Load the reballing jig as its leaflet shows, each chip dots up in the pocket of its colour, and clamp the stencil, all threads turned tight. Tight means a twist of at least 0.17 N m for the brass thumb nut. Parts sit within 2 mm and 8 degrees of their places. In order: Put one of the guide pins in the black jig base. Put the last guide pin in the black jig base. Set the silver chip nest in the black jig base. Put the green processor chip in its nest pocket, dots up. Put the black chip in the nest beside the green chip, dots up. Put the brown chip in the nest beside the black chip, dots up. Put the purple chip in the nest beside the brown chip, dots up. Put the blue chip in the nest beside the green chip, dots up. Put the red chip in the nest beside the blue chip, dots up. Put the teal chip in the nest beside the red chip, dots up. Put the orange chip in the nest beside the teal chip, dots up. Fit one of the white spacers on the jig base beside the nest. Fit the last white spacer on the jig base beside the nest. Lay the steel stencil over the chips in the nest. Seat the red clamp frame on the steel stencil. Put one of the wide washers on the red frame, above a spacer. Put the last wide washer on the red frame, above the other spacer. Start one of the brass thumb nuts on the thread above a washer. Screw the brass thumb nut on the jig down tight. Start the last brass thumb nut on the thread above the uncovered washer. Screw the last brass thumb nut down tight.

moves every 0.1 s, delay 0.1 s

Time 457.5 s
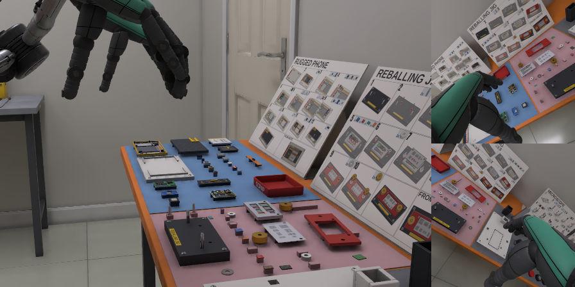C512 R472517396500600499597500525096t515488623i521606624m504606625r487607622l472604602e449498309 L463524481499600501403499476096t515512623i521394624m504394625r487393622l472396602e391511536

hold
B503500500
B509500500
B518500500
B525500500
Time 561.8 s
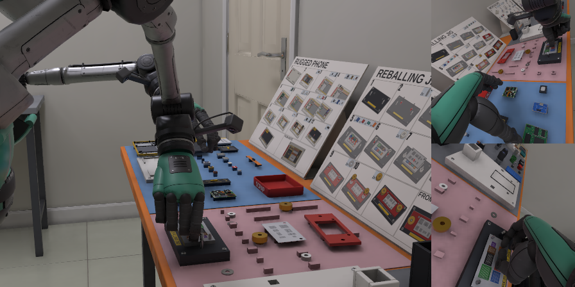C512 R488581437500600496517496401000t517535607i519553609m507544569r490541561l479541555e474484397 L482562517507596471422523558096t515512623i521394624m504394625r487393622l472396602e379527542

Rt500495500i499508500m500500502r500500502l500500501
Rt500497500m500499503l500500502
Rt500499500m500499504
R499498500500499500500r500500502l500500502
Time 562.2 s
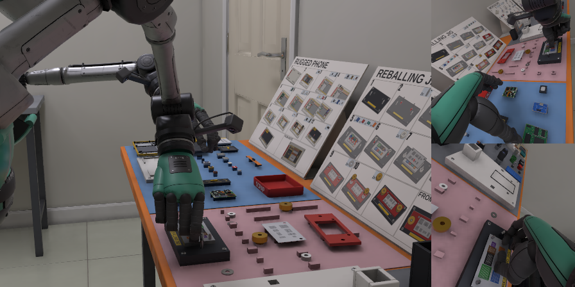C512 R488581437500600496517496401006t517531606i518560608m507544570r490541562l478540556e474484397 L482562517507596471422523558096t515512623i521394624m504394625r487393622l472396602e379527542

R499488500500495500500t500501500i500500499m499500502r500500502e502497492
R500478502500490500500e506497486
R505475512500481500500r500500502l500499501e511503487
R510478523500473500500m500500501r500499501e515512492
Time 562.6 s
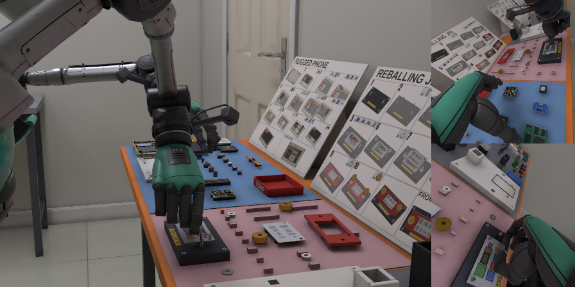C512 R488576437501600496524496403006t517532606i518561608m506543573r490541565l478540558e475483394 L482562517506596471422523558096t515512623i521394624m504394625r487393622l472396602e379528542

R514487532500469500500r500499501e517521498
R517495537500467500500l501499501e517527503
R518501540500467499500e516531507
R518503540500467499500e515533507
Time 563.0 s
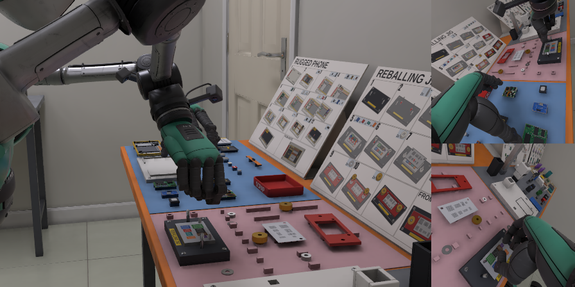C512 R493570450501600497563497422005t517532606i518561608m506543574r490540566l478539559e482491392 L482562517506596471422523558096t515512623i521394624m504394625r487393622l472396602e379527542

R517506539500467499500e514533505
R517509538501467500500e513535503
R516516535501467500500e513536499
R514520529501469499500e512536495
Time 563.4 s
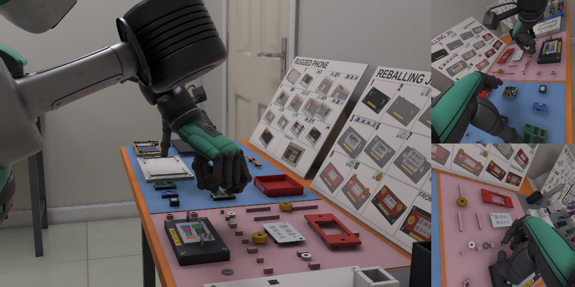C512 R502573469502600498594498466005t517532606i518561608m506543574r490540566l479539560e489508394 L482562517506596471422523558096t515512623i521394624m504394625r487393622l472396602e379528542

R506526516501475499500e512535490
R501525506501482500500e510527488
R500515501501490500500e506514491
hold
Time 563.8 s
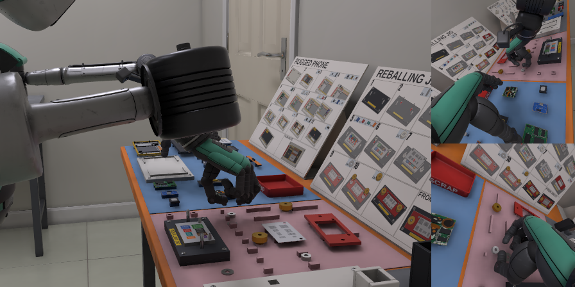C512 R504581475502600499600498496005t517532606i518562608m506543574r490540566l479539560e492518392 L482562517507596471422523558096t515512623i521394624m504394625r487393622l472396602e379527542

hold
R499500500
hold
hold
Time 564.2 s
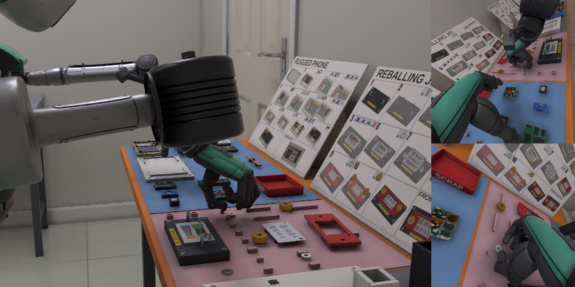C512 R504583475502600500600498499005t517532606i518562608m506543574r490540566l479539560e493520391 L482562517507596471422523558096t515512623i521394624m504394625r487393622l472396602e379528542

hold
R500500500
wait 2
R499502501501499500500t500497500i499503500
R499504502
R500508501
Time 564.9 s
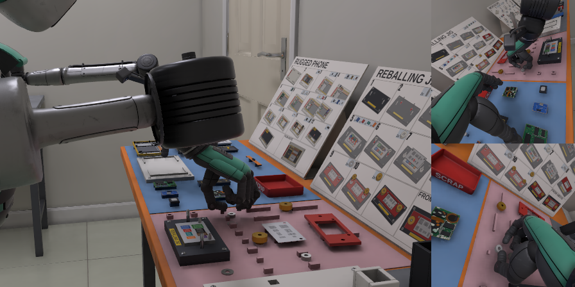C512 R504583475502600500600498500006t517532606i518562608m506543574r490540566l479539560e493520391 L482562517507596471422523558096t515512623i521394624m504394625r487393622l472396602e379528542

R500510500e501511499
R500507500i500501500e501510499
hold
hold
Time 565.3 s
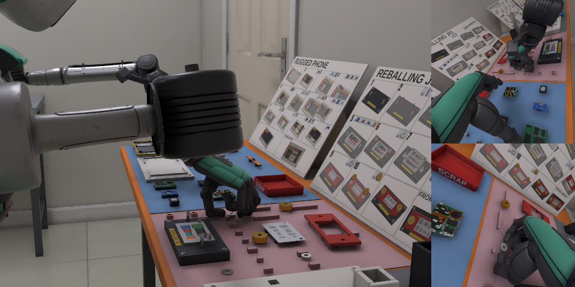C512 R504586475502600501600498500009t517529606i518564607m506543574r490540566l479539560e493523391 L482562517507596471422523558096t515512623i521394624m504394625r487393622l472396602e379528542

Rt500505500i500495500
hold
hold
Ri501495500
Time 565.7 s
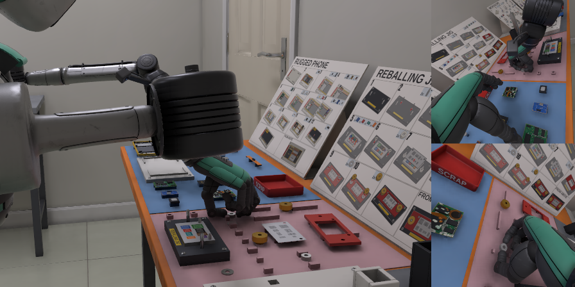C512 R504586475502600501600498500004t517533606i518561608m506543574r490540566l479539560e493523391 L482562517507596471422523558096t515512623i521394624m504394625r487393622l472396602e379528542

Rt501497500i500499500
Rt501499499i501498499m500501498r500500498l500501498
Ri500499499m500500497r500500497l500500498
Rt500502500i500498500m500500497l500500497
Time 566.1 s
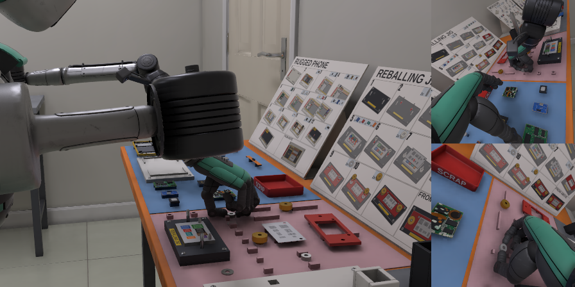C512 R504587475502600501600498500005t518532605i519560607m506544572r490540565l479539558e493523391 L482562517506596471422523558096t515512623i521394624m504394625r487393622l472396602e379528542

Rm500500497r500500497l500500498
Rr500501498l500501498
Rm500500498r500501498
R499496498500499500500t500502499i500498499
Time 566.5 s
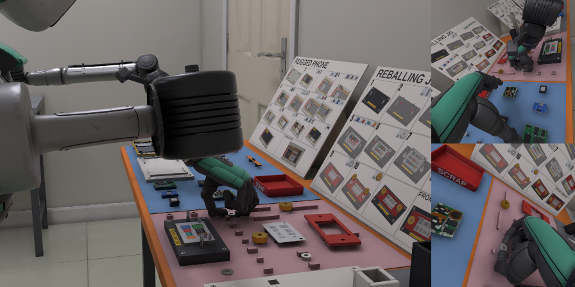C512 R504586475502600501600498500004t517533606i518560608m506544569r490541562l478540556e493523391 L482562517507596471422523558096t515512623i521394624m504394625r487393622l472396602e379528542

R499488496m500500499
R497482486500498499500
R492481471500495500500
R488484458500494500500
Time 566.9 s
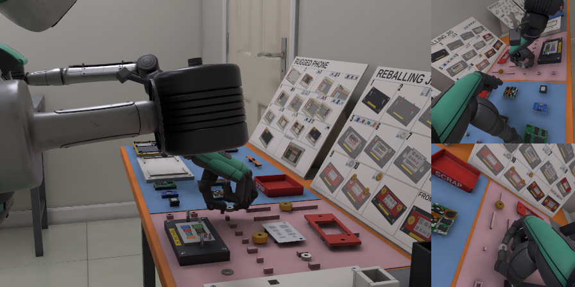C512 R503581471503600501600497503003t517533606i518559607m506544569r490541561l478540556e494521388 L482562518507595471422523558096t515512623i521394624m504394625r487393622l472396602e379528542

R487486452500493500500e508488452
R487489450499492500500e505488449
R486490449499492501500e501491447
R486491450499493501500e497493448
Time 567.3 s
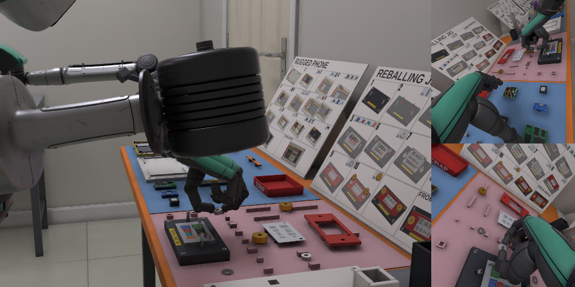C512 R498576451503600501599496514003t517534606i518559607m506544568r490541561l478540556e497516368 L482562517507595471422523558096t515512623i521394624m504394625r487393622l472396602e379527542

R487492453499494500500
R490498462499495501500
R494505476499496501500
R497508488
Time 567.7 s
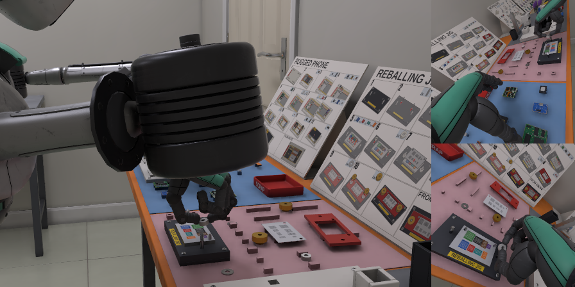C512 R492574432503600502597497523003t517534606i518559607m506544568r490541561l478540556e495516344 L482562517507596471422523558096t515512623i521394624m504394625r487393622l472396602e379527542

R499505496499499500500
hold
hold
R501500499499500506500
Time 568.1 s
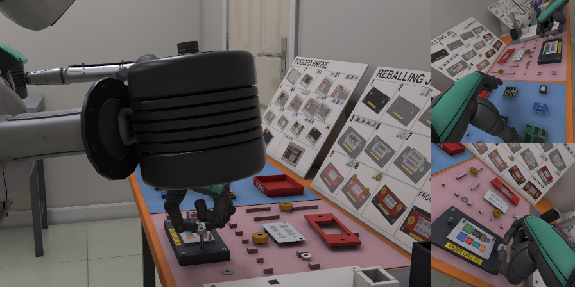C512 R492575431503600501597497524003t517534606i518559607m506544568r490541561l478540556e494516343 L482562517507596471422523558096t515512623i521394624m504394625r487393622l472396602e379527542

R501500499498500512500
R501500500497500515500
R501500500497500514500
R501503500498500509500
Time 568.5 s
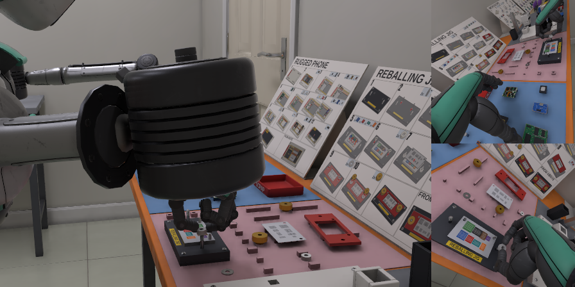C512 R492576431486599498596514523003t517534606i518559607m506544568r490541561l478540556e494517342 L482562517507596471422523558096t515512623i521394624m504394625r487393622l472396602e379527542

R500506500
R500509500e501502500
R500510500e501501499
R500511500e501503499
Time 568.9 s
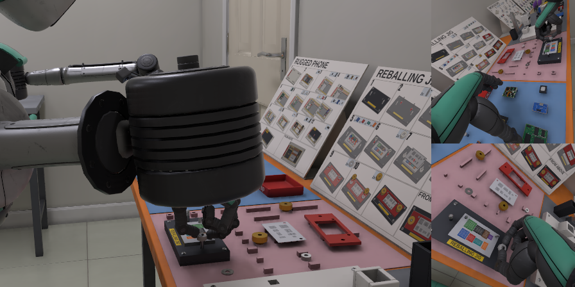C512 R492579431481598496595520523003t517534606i518559607m506544568r490541561l478540556e494519342 L482562517506596471422523558096t515512623i521394624m504394625r487393622l472396602e379528542

R500510500e500504501
R499506500
hold
hold
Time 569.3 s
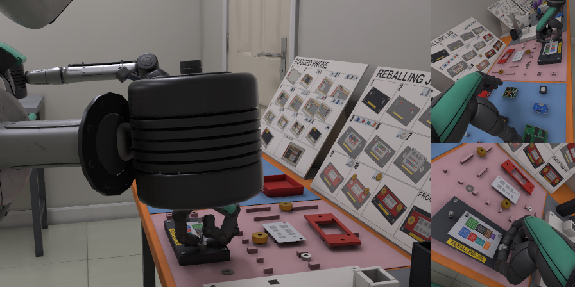C512 R492581431481598497595519523003t517534606i518559607m506544568r490541561l478540556e494520342 L482562517507596471422523558096t515512623i521394624m504394625r487393622l472396602e379527542

hold
Rt500501500i500498500
Ri500499500
Rt500499500i500501500
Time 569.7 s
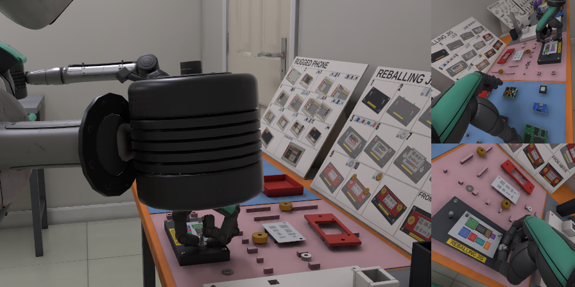C512 R492581431482598497595519523003t517533606i518559607m506544568r490541561l478540556e494520342 L482562517507596471422523558096t515512623i521394624m504394625r487393622l472396602e379527542

Rt500498500i500502500
Rt500497500i500503500
R500502499t500497500i499504501
Ri499505501
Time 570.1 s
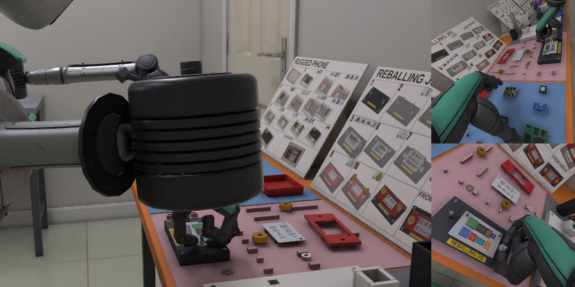C512 R492582431481598497595519523006t517531606i518560606m506544568r490541561l478540556e494520342 L482562517507596471422523558096t515512623i521394624m504394625r487393622l472396602e379527542

hold
R500500500i499505501
R500490500500500500500i499505501
R503478500500500499500i499504501
R516473499501500497500i500501500m500500502r500500502l500500501
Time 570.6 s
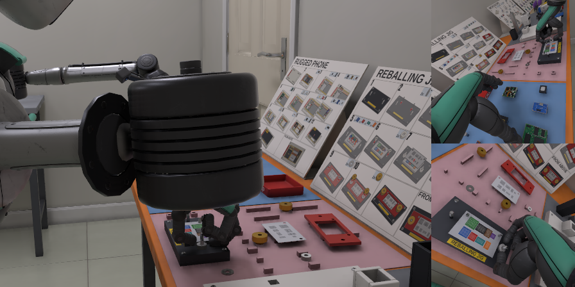C512 R492579431482598497595518523010t517530606i518565607m506544568r490541561l478540556e494518342 L482562517506596471422523558096t515512623i521394624m504394625r487393622l472396602e379527542

R531475499501499495500t500499500i500499500m500500504l500500502
R542485499501499494500m500500505r500499503e497495492
R549494499502500493500i500499501r500500502l500500502e497497492
R552501498502500493500r500500502
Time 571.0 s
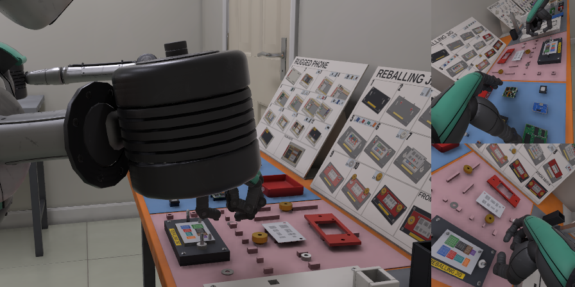C512 R504571431488599498596512524010t517529606i518565607m506543572r490541563l478540557e493516339 L482562517507596471422523558096t515512623i521394624m504394625r487393622l472396602e379527542

R551504498502500493500m500500501r500500502
R545514498501500494500
R538520499501500494500l501499501
R522525499501500495500e501509499
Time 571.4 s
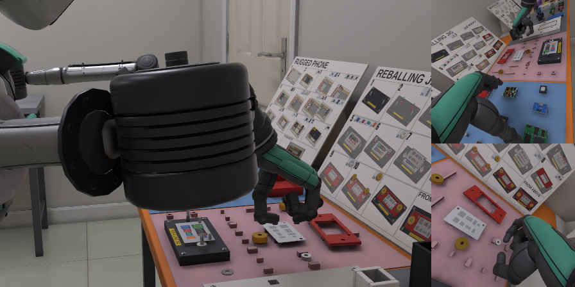C512 R528574430498600500597502525011t517529606i517565608m506543574r490540566l478540558e493520338 L482562517507596471422523558096t515512623i521394624m504394625r487393622l472396602e379527542

R506524500501500496500
R499514500501500497500
R499505500
hold
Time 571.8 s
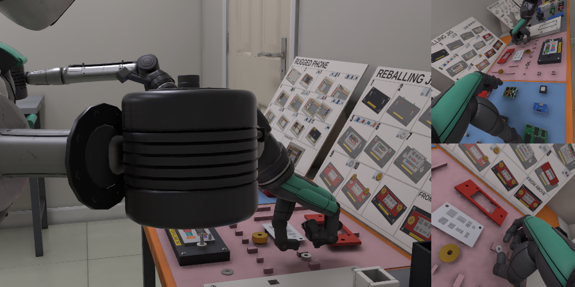C512 R531582430502600501597498525010t517529606i517565608m506543574r490540566l479539559e493522338 L482562517507596471422523558096t515512623i521394624m504394625r487393622l472396602e379527542

hold
R499503500500499500500
R500507500
R500510500
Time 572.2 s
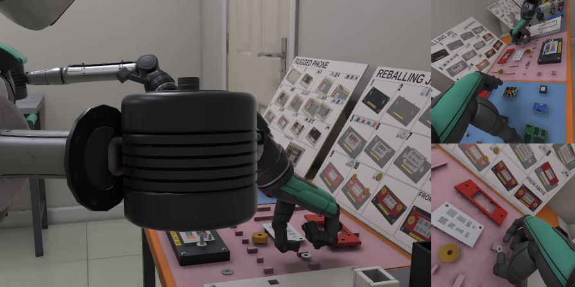C512 R531583430503600501597497525010t517529606i517565608m506543574r490540566l479539559e493522338 L482562517507596471422523558096t515512623i521394624m504394625r487393622l472396602e379527542

R500511500
R500507500
hold
Rt500500501
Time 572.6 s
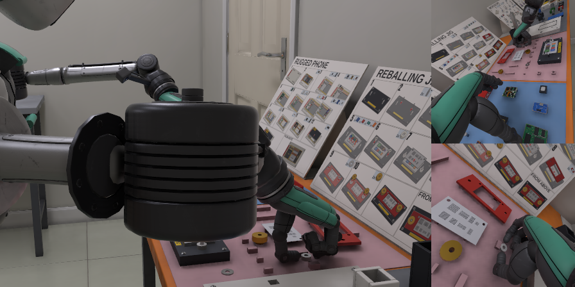C512 R531586430503600501597497526010t517529606i518565608m506543574r490540566l479539559e493524338 L482562517507596471422523558096t515512623i521394624m504394625r487393622l472396602e379527542

hold
Rt500502501i500497500
Rt500505500i500495500
hold
Ri501495500
Ri500495500
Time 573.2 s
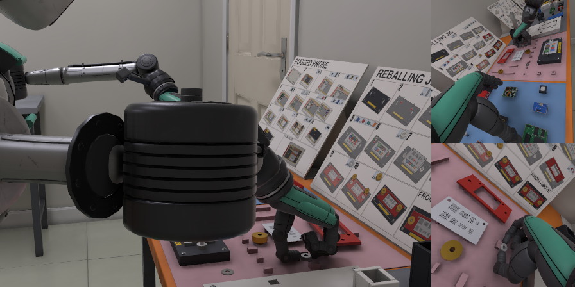C512 R531586430503600501597497526005t517533606i518561608m506543574r490540566l479539559e493524338 L482562517507596471422523558096t515512623i521394624m504394625r487393622l472396602e379527542

Rt500498500i500499500
Rt500499499i500499499m500500498r500500498l500500499
Rm500500497r500500497l500500498
Rt501502499i501497499m500500497l500500497
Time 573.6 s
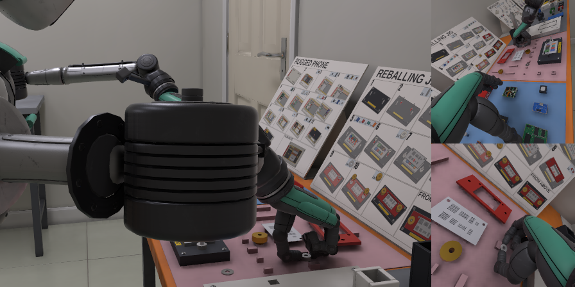C512 R532586430503600501597497525005t517532606i518560608m506543574r490540566l479539559e493524338 L482562517507596471422523558096t515512623i521394624m504394625r487393622l472396602e379527542

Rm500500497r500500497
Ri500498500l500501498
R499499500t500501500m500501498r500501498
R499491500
